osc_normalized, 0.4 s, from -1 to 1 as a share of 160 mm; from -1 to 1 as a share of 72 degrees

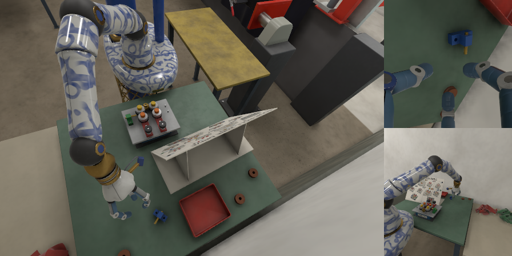R 701 -205 93, 46 18 -87, 88 -4 47, 44, tips 0 -30 146, 26 15 146, -25 15 147. Base. Camera 823 -149 725, -42 31 -85, 42 90 12

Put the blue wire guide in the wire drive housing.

[0.110, 0.124, -0.072, 0.108, 0.108, -0.169, 0.38, 0.000, 0.000, 0.000, 0.000, 0.000, 0.000, 0.000, 0.000, 0.000, 0.000, 0.000, 0.000]
